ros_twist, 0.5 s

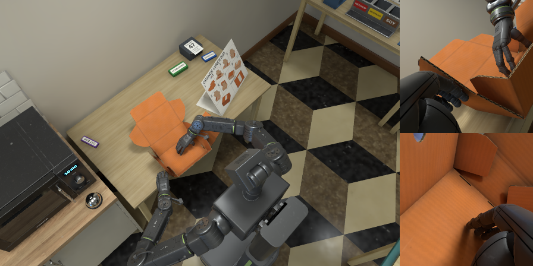R 543 -92 793, 1 2 -100, 11 99 2, 81, tips 14 -6 103, 18 89 104, 1 91 105, -11 90 102, -24 88 86. L 465 130 847, 43 -30 -85, -69 50 -52, 70, tips 12 2 105, 17 -80 106, 3 -81 106, -11 -81 102, -23 -81 90. Base. Camera -106 399 2437, 36 -33 -87, -70 -71 -2

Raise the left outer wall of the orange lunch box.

right_twist: {linear: {x: 0.000, y: -0.001, z: 0.000}, angular: {x: 0.00, y: 0.00, z: 0.00}}
right_gripper: {position: 0.081}
right_thumb: {thumb_x: -0.002, thumb_y: 0.000, thumb_z: 0.000}
right_index: {index_x: 0.000, index_y: 0.000, index_z: 0.000}
right_middle: {middle_x: 0.004, middle_y: -0.002, middle_z: -0.001}
right_ring: {ring_x: 0.000, ring_y: 0.000, ring_z: 0.000}
right_little: {little_x: 0.000, little_y: 0.000, little_z: 0.000}
left_twist: {linear: {x: -0.013, y: 0.009, z: -0.004}, angular: {x: 0.00, y: 0.01, z: 0.00}}
left_gripper: {position: 0.070}
left_thumb: {thumb_x: 0.000, thumb_y: 0.000, thumb_z: 0.000}
left_index: {index_x: 0.002, index_y: -0.002, index_z: -0.001}
left_middle: {middle_x: 0.000, middle_y: 0.000, middle_z: 0.000}
left_ring: {ring_x: 0.000, ring_y: 0.000, ring_z: 0.000}
left_little: {little_x: 0.000, little_y: 0.000, little_z: 0.000}
cmd_vel: {linear: {x: 0.000, y: 0.000}, angular: {z: 0.000}}
